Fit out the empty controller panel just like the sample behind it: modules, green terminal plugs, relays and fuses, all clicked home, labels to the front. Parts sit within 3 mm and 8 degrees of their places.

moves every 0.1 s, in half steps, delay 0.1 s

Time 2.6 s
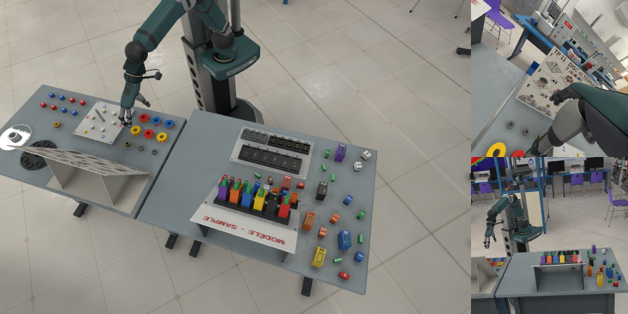C558 R391705428499600500447500415096t515488623i521606624m504606625e451644528

hold
R500498500
R500494500e500494500
R500486500e500484500
R500478500e500476500
R500472500e500472500
R500466500e500466500
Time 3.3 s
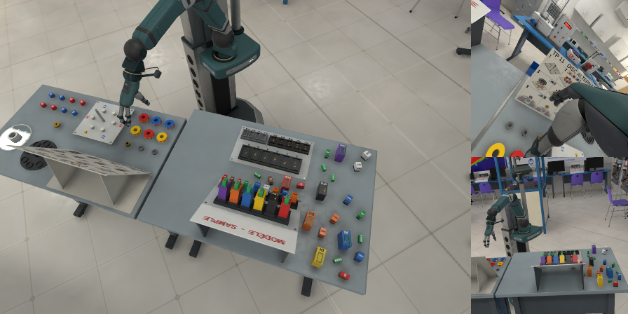C558 R391702428499600500447500415096t515488623i521606624m504606625e451641528

R500460500e500460500
R500454500e500456500
R500448500e500456500
R500446500e502456501
R500452500e500456500
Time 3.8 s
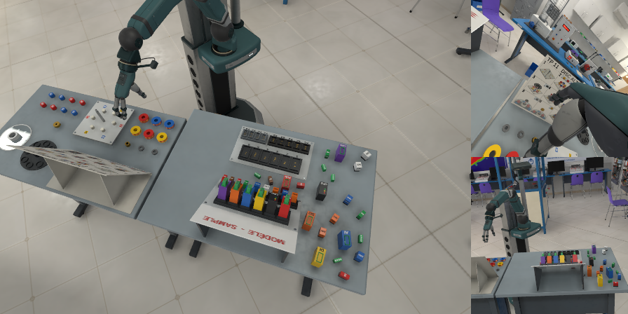C558 R391691428500600500447500415096t515488623i521606624m504606625e451631528

R500456500e500456500
R500458500e500456500
R500456500e500456500
R500456500e500456500
R500456500e500456500
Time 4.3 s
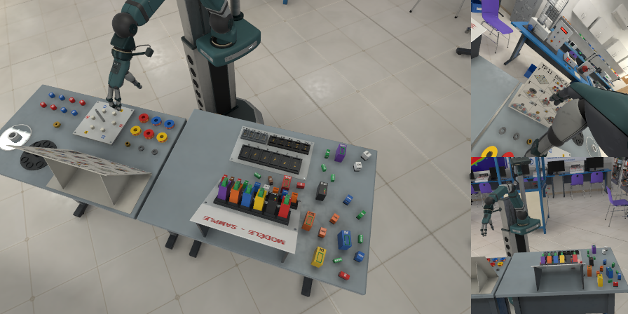C558 R391679428499600500447500415096t515488623i521606624m504606625e451619529

R500458500e500456500
R500456500e500456500
R500454500e500456500
R500456500e500456500
R500456500e500456500
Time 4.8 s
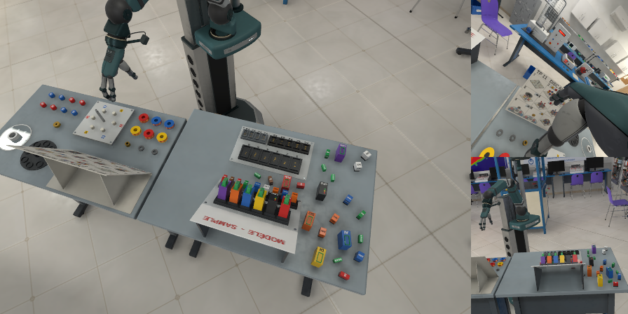C558 R391667428499600500447500415096t515488623i521606624m504606625e451607529

R500458500e500456500
R500458500e500456500
R500456500e500456500
R500456500e500456500
R500454500e500456500
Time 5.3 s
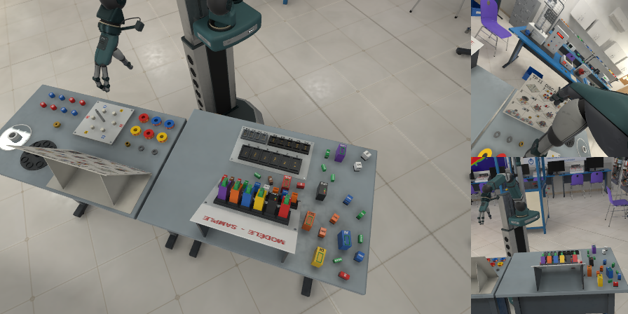C558 R391655428499600500447500415096t515488623i521606624m504606625e451596529

R500458500e500456500
R500456500e500456500
R500454500e500456500
R500456500e500456500
R500458500e500456500
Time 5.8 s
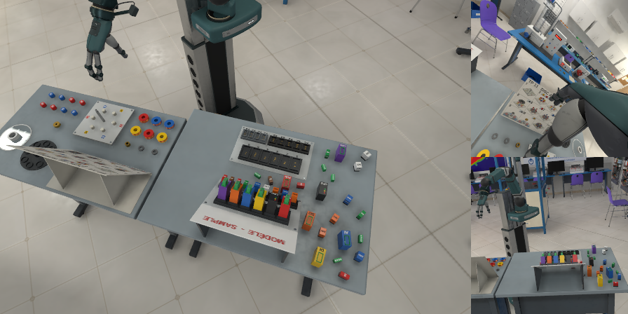C558 R391643428499600500447500415096t515488623i521606624m504606625e451584529

R500458500e500456500
R500454500e500456500
R502454501e500456500
R502456501e500458500
R500460500e500458500
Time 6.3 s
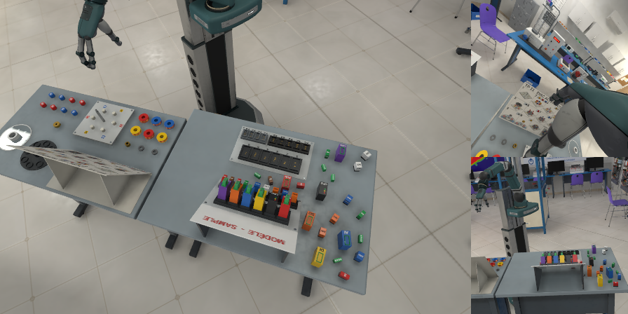C558 R391632428499600500447500415096t515488623i521606624m504606625e451572529

R500458500e500458500
R500458500e500458500
R500458500e500458500
R500458500e500458500
R500460500e500458500
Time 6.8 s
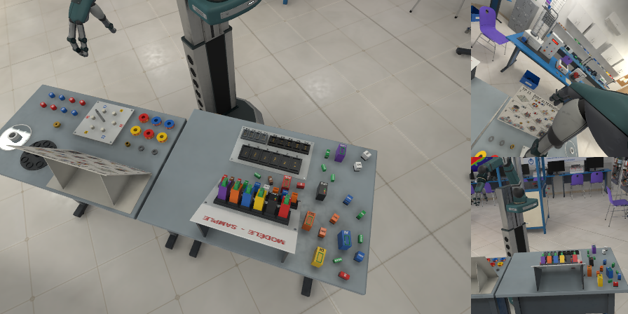C558 R392621428499600500447500415096t515488623i521606624m504606625e451561529

R500462500e500458500
R500470500e500458500
R500478500e500468500
R500486500e500482500
R500492500
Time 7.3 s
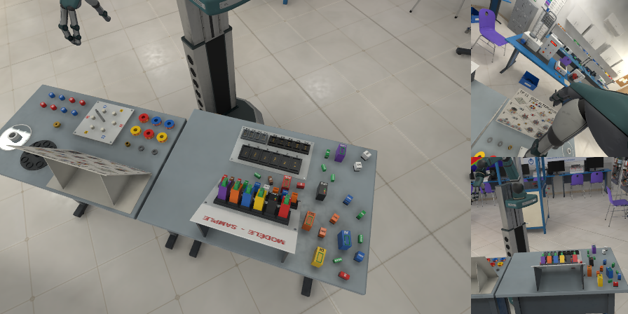C558 R391612428499600500447500415096t515488623i521606624m504606625e451551528

hold
hold
hold
B500500501
B503500506
B508500514
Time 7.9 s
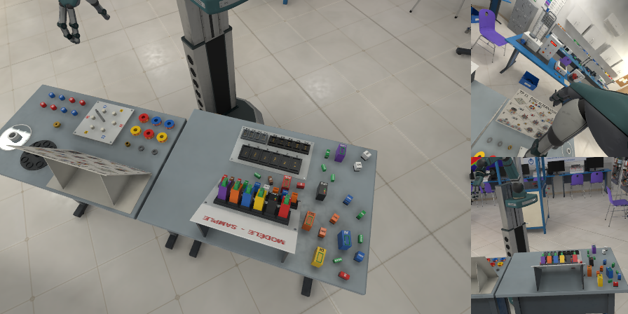C558 R392611428499600500447500415096t515488623i521606624m504606625e451550528

B514500525
R505500498 B520501535
B525501545
R503500499 B530501552
B534502559
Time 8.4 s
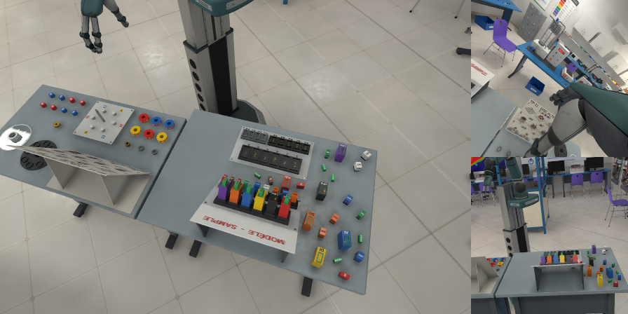C558 R412611415500600500456500410096t515488623i521606624m504606625e461550521

R503500499 B538502567
B540503572
B543503576
R502498501 B546503580
B547504581
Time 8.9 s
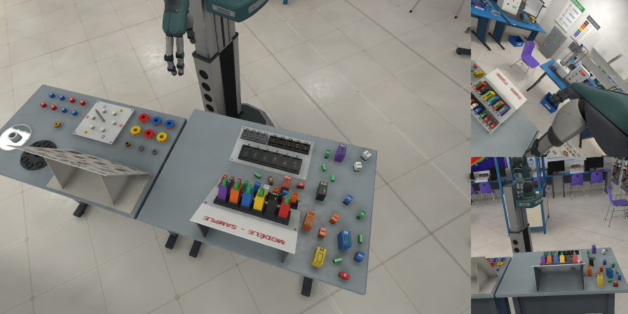C558 R474611391500600500482500402096t515488623i521606624m504606625e495550506

B547504584
B546504581
B546504579
B545503577
B542503573
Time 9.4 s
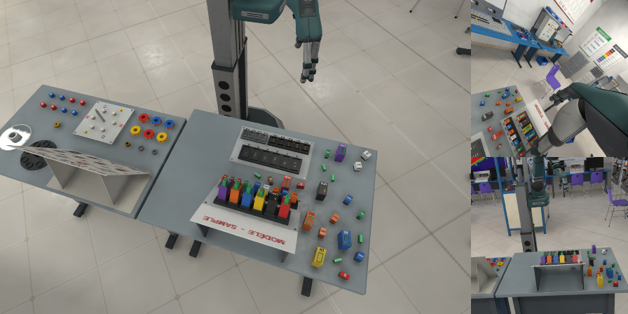C558 R546611385500600500513500401096t515488623i521606624m504606625e531550501

B539503569
B535503562
B531502553
B526502545
R497500499 B521501537
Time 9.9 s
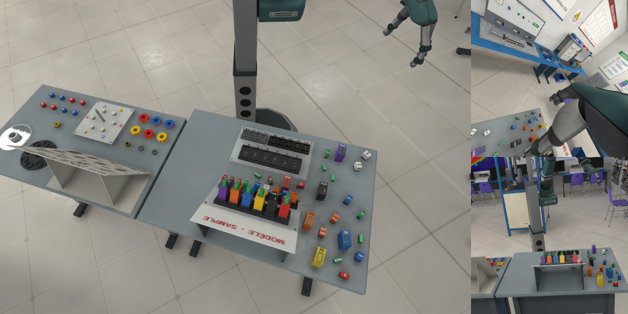C558 R597611395499600500534500406096t515488623i521606624m504606625e554550504

B517501528
B511501519
hold
R496500499 B501501501
B502501495
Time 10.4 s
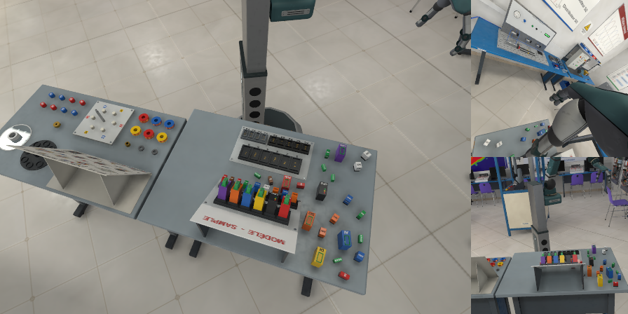C558 R617611402499600500542500409096t515488623i521606624m504606625e565550507

B504501488
B505501480
R502500499 B506501472
B508500466
B510500460
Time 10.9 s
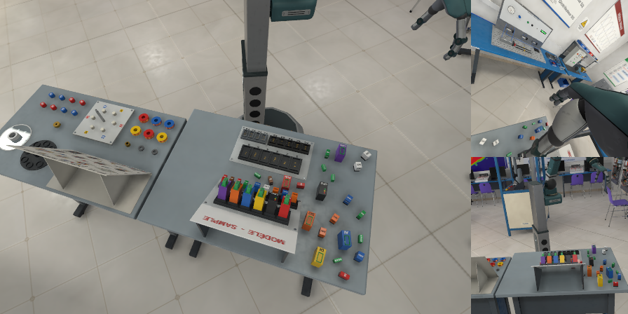C558 R611611397499600500537500407096t515488623i521606624m504606625e565550505

B511500455
R502500499 B513500449
B514500443
R497500499 B516500436
B517500431
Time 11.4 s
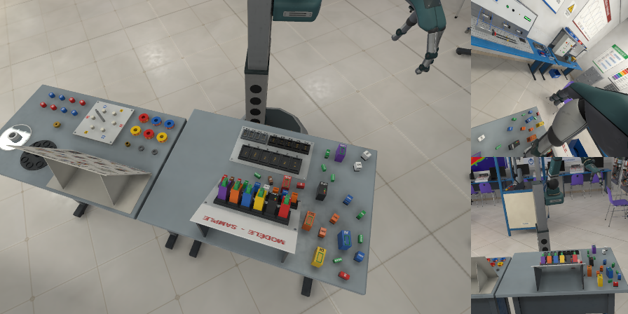C558 R590611385499600500519500402096t515488623i521606624m504606625e564550499

B518499426
R500500500 B518499422
B520499418
B521499416
B521499412
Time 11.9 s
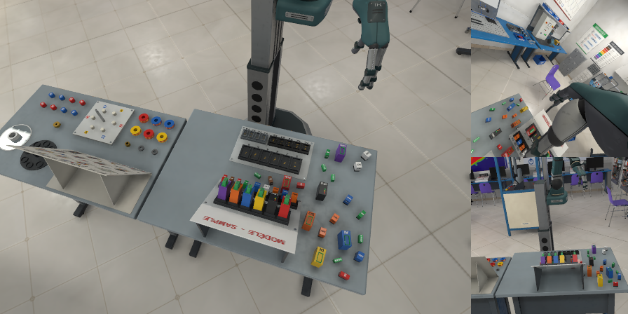C558 R560611376499600500496500400096t515488623i521606624m504606625e563550493

R500500500 B522498409
B522498407
B522498407
B523498406
B523498407
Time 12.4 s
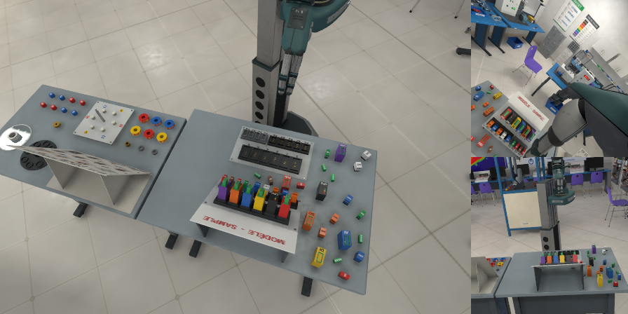C558 R520611375499600500466500406096t515488623i521606624m504606625e558550486

B523498406
B523498407
R497500501 B523498409
B522498411
B521498413
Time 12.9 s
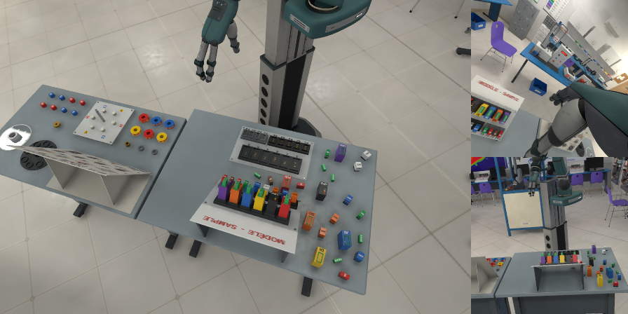C558 R480611387499600500438500422096t515488623i521606624m504606625e551550480

B521498416
B520498420
B519498424
R500500500 B518498429
B517498433
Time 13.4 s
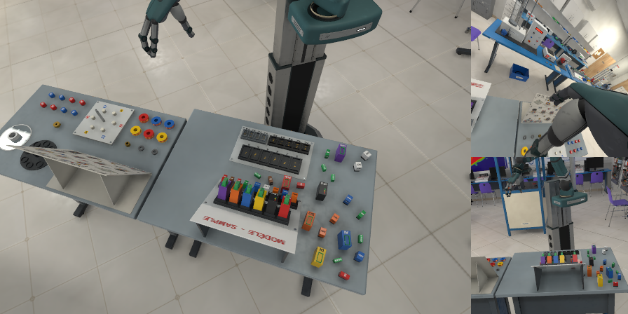C558 R448611409500600501418500443096t515488623i521606624m504606625e543550477

R500500500 B516498439
B515498444
B513498449
R500500500 B511499455
R500500500 B510499462
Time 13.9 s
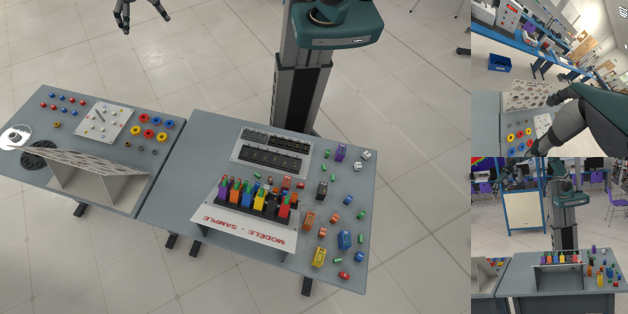C558 R428611433500600501406500465096t515488623i521606624m504606625e536550476

B509499467
B507499473
B505499479
R501498502 B504499485
R502498499 B502499491
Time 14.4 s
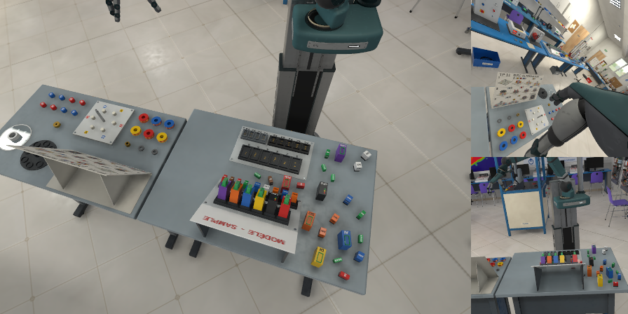C558 R421611443500600501403500474096t515488623i521606624m504606625e533550476

hold
hold
hold
R500500500 B500500500 E500505
E500524
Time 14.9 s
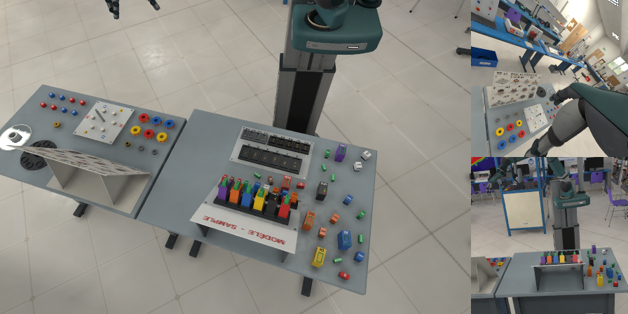C558 R420611445500600501403500476096t515488623i521606624m504606625e533550476

E500548
E500562
E500555
hold
hold
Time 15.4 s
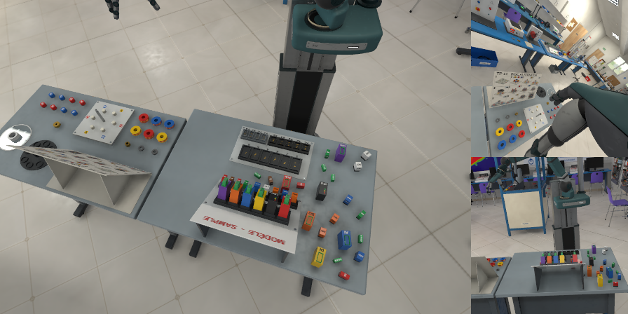C558 R420611445500600501403500476096t515488623i521606624m504606625e533550476

hold
hold
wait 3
Rm500499500
Ri498500500m500485500
Ri496500500m500453485
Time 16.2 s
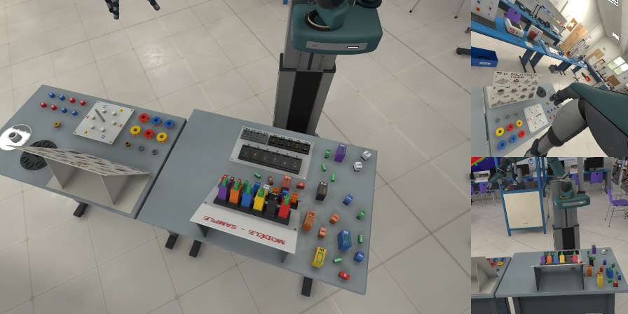C558 R420611445500600501403500476096t515488623i521606624m504605625e533550476

Ri495500500m501445465
Rm502460454
Ri498500500m502483465
hold
hold
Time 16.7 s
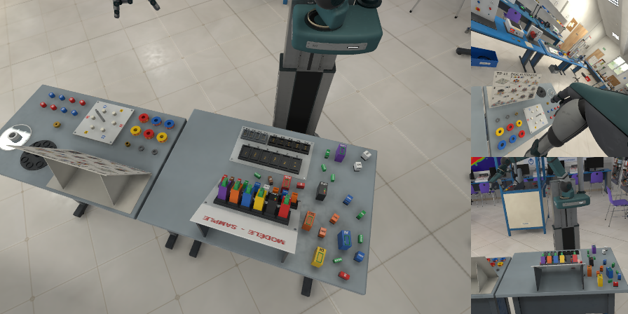C558 R420611445500600501403500476071t515488623i516605624m506544577e533550476

hold
R509510496499500498500t500511501i500489501
R518522492500498496500
R530538484502496495500t500514501i500486501
R542552477501494493500t500505501i500495501m500500499
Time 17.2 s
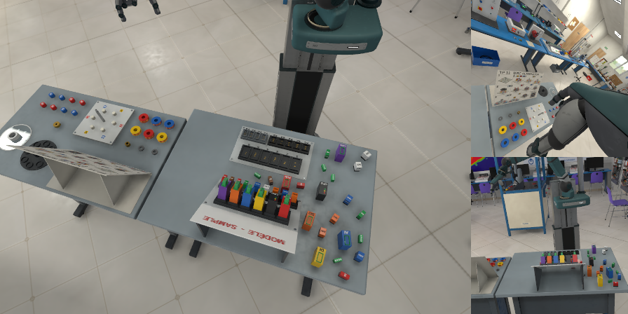C558 R423614444502600501403502475056t515498624i516595625m506543575e534550476

R556572468502494490500t500519500i500481500m500500497
R567588463501492488500t500504500i500497500m500501500
R573602458502490490500m500500501
R574606455502488490500
R578610454502488490500
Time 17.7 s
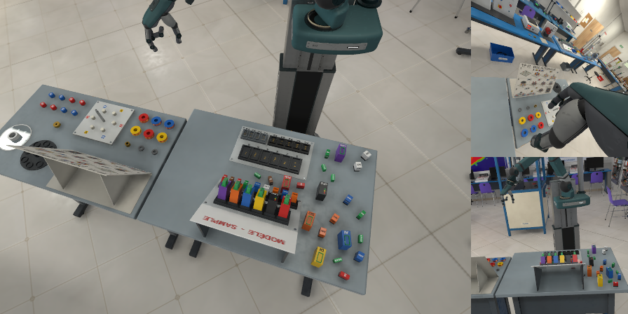C558 R439636435510599503406510468042t515507625i516586626m506544574e537548474

R578608454501486493500
R579608456502486495500
R581608457500486496500
R583606456501484497500
R586604457500482500500
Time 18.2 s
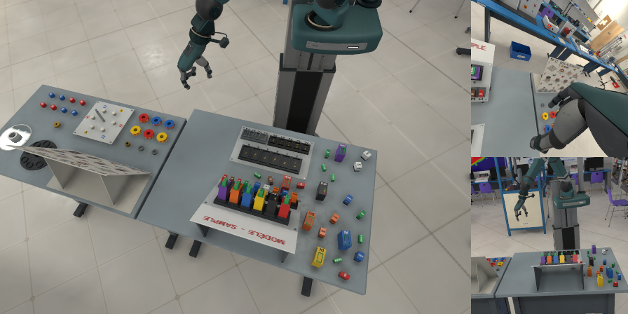C558 R460665425515599506412516456044t515506625i516587626m506543575e536550468

R589602459498482501500
R594602460499482503500
R596600461497480503500
R599596462496478506500
R602594464494476507500
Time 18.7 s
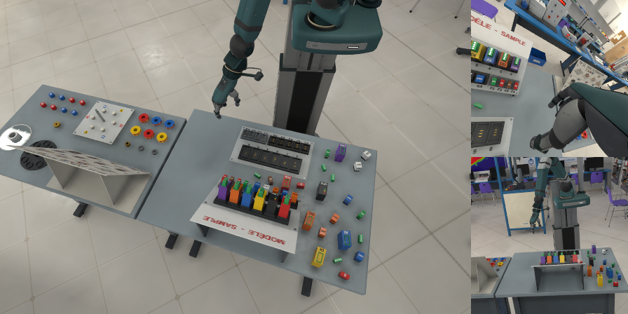C558 R484692415511599508420513441044t515506625i516587626m506543575e531556457

R603592466493476508500
R595586468491476509500
R582578472491478509500
R561570479491484509500
R542560485494490505500
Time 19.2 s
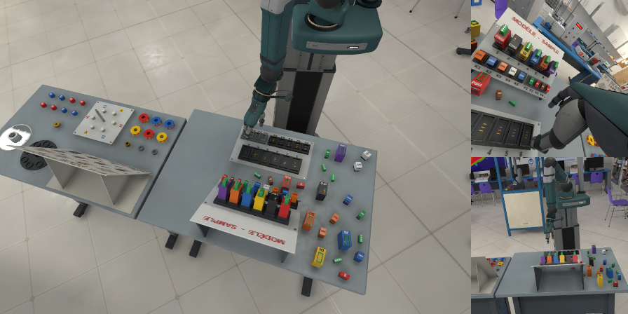C558 R507715408502600503434504425044t515506625i516587626m506543575e526571437

R525544491496494502500
R514532496
R508520499498498501500
R504510498
hold
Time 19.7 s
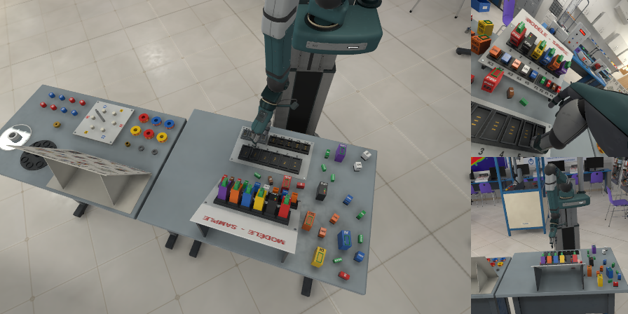C558 R511724407500600500437500422044t515506625i516587626m506543575e524583428

hold
R500500500
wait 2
R505492496498498501500
R514486487496494502500
R529488472495488504500
R541492455494482505500
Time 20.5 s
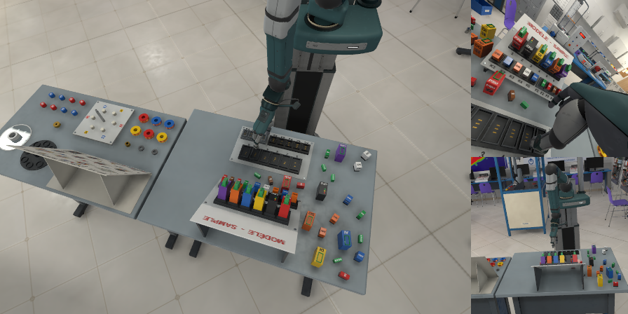C558 R513722405499600499439498421044t515506625i516587626m506543575e525582428

R558498439492478506500
R570504427489474505500
R578516416489472505500
R576530415489472505500
R563550430489478505500
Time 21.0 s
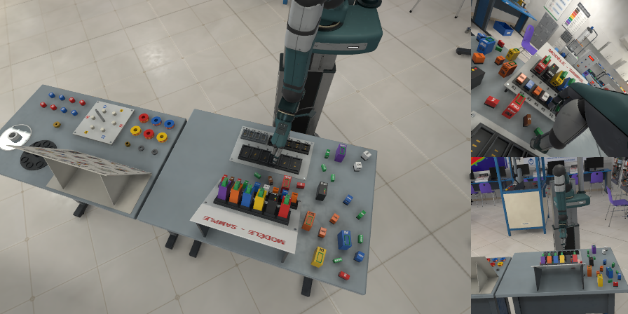C558 R529724387495599490459489410044t515506625i516587626m506543575e537586418

R545564449490486502500
R525566469494492501500
R512560483
R506544493
R501530497
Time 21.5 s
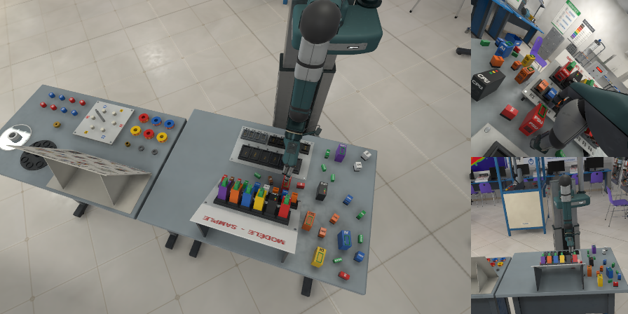C558 R537740377494599484468483407044t515506625i516587626m506543575e544603408

R499516498
R500508500
hold
R500502500
hold
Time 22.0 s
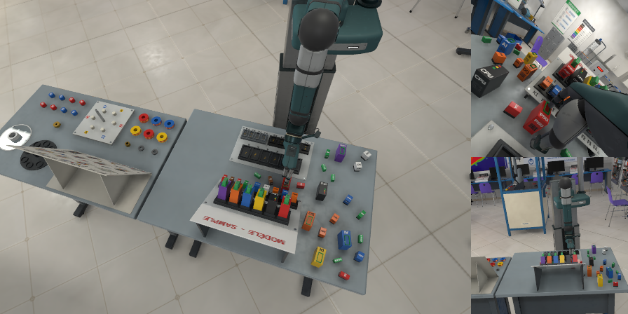C558 R537743376494599484468483407044t515506625i516587626m506543575e544608407

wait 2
R500502500i499500500
R502506499
R502512499i499500499
R500514500
R501512502500500500500
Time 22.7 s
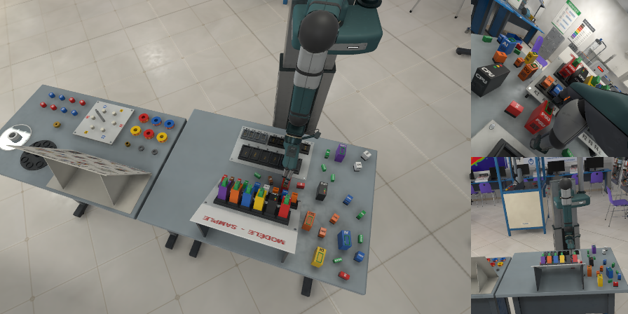C558 R538744376494598483468482407044t515506625i515588625m506543575e544609406

Ri501499501
Ri501498501
hold
Ri501495501
R499508503
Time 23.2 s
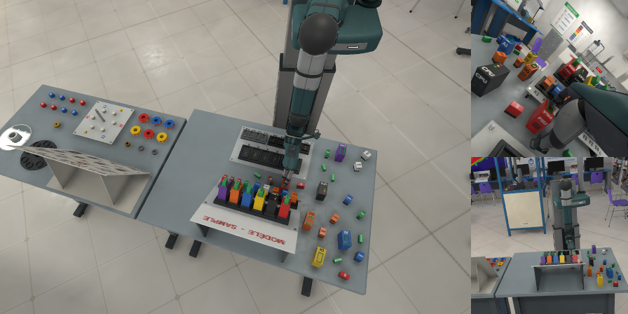C558 R538744376494598482468481407046t515506625i514591625m506543575e544610406

R501508506i502494501
R502508510
R504508514i501495501
R506508519
R506508517i501492500
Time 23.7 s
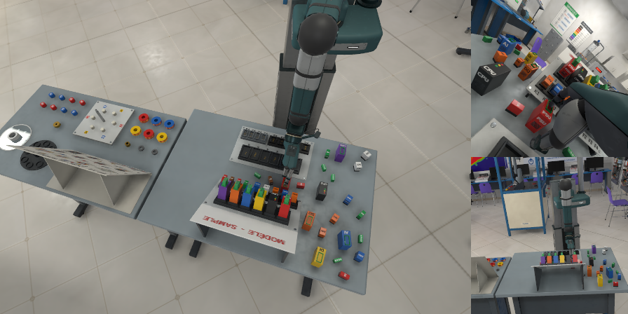C558 R538744377494598482468481407046t515506625i515591625m506543575e544610406

R506506513i501490500
R503504507i501489500
R501502502
R500496500i500490500
R499492503
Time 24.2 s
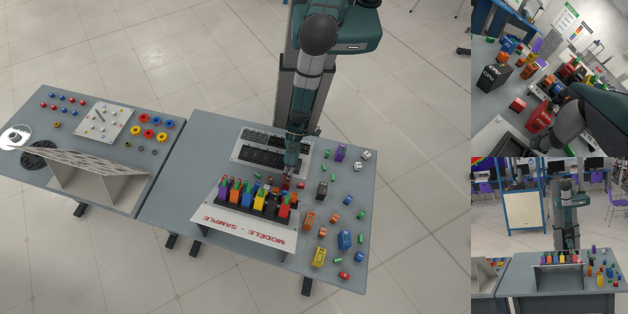C558 R539744379494598482468481407044t515506625i516587625m506543575e544610406

hold
Ri500504500
Ri500507500
hold
R500496500
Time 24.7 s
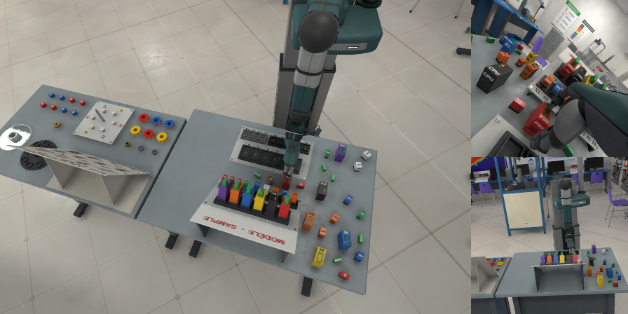C558 R539743380494598484468483407042t515506625i516584625m506543575e544609407

R499486498i499502500
R499478494504500500500
R494476476516498497500
R487480462524496496500
R488494464523496496500
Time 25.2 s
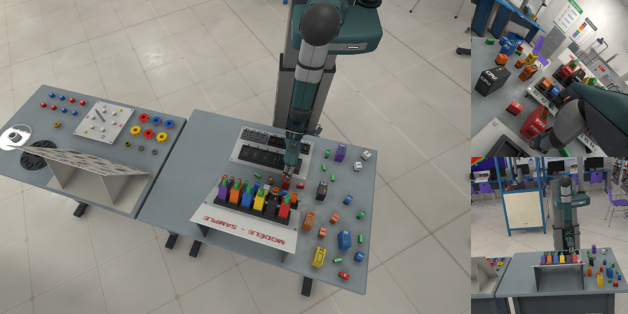C558 R538740378495599488469487406044t515506625i515587625m506543575e544603408

R492506477516498497500
R495510489
R498508496504500498500
hold
R500500500500500500500
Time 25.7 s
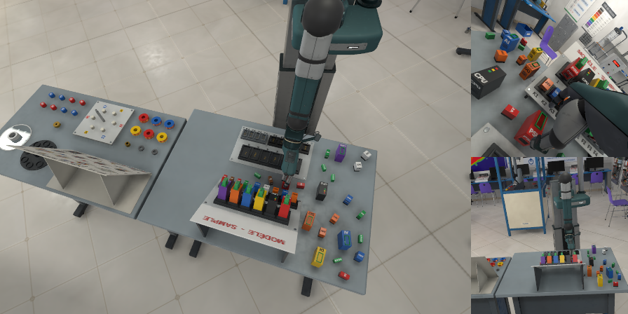C558 R536740373498600501470500404044t515506625i515587625m506543575e545600409

R500500500
hold
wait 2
R500510504t500503500i501495500
R501522506501498502500
R500528504i500495500
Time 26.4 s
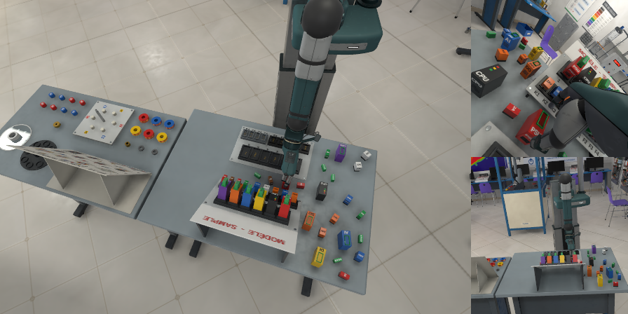C558 R536742373498600501471500404042t515507625i515585625m506543575e545600408

R499526503t500503500i500495500
R500518500i500495500
R500510500t500503500i500495500
Rt500503500i500495500
Rt500503500i500499500
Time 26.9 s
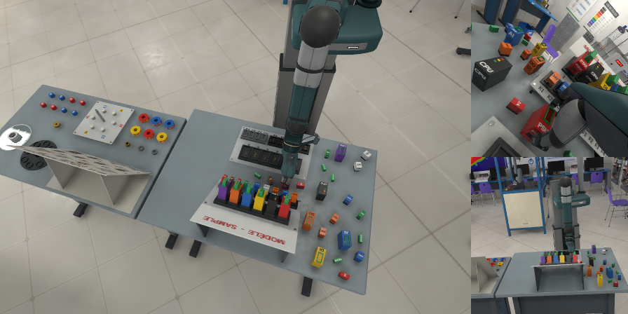C558 R536747374497600501471500404035t515511625i515578625m506543575e544606407

R500502500t500501500i500498500
R500504500499502498500t500504500i500495500m500500497
R498504501496514491500
R496504502493526484500t500505499i500494499m500500497
R496504502492528482500t501506499m500500497
R497504503494522487500m500500497
